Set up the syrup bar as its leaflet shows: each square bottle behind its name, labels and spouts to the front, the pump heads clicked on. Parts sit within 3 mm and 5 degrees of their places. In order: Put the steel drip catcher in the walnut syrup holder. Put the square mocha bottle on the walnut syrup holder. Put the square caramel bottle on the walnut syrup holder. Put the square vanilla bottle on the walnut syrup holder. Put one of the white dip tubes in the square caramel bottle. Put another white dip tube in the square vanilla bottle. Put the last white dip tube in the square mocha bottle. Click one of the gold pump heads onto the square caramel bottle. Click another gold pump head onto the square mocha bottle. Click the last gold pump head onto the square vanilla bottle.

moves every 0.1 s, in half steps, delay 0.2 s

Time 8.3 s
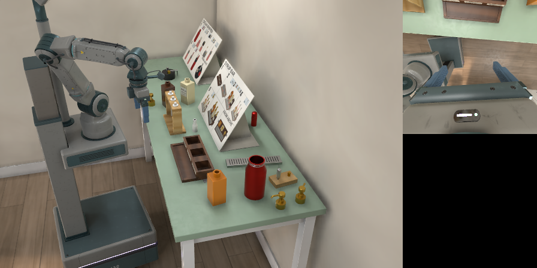C533 R438702594500600499539500408110e354642619

hold
R500496500
R500488500e500488500
R500476500e500476500
R500466500e500464500
R500458500e500460500
R500448500e501456502
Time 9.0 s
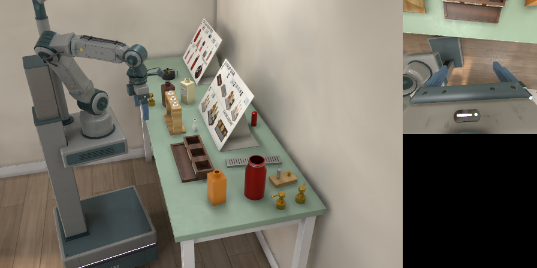C533 R438698594500600499539500408110e354640619

R500450500e501456502
R500454500e501456502
R500456500e500458500
R500460500e499458498
R500460500e499458498
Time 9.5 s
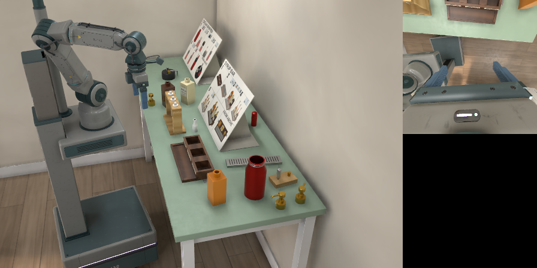C533 R438685594500600500539500408110e354628619

R500458500e500458500
R500458500e500458500
R500460500e500458500
R500460500e500458500
R500458500e500458500
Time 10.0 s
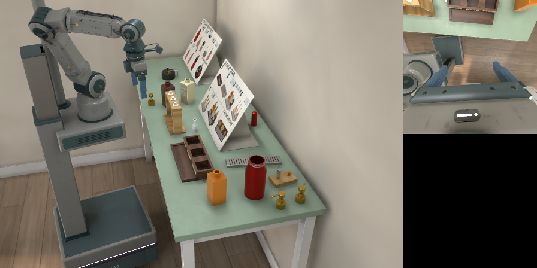C533 R438674594500600499539500408110e354617619

R501456502e500458500
R500456500e500458500
R500458500e500458500
R500458500e500458500
R500462500e500458500
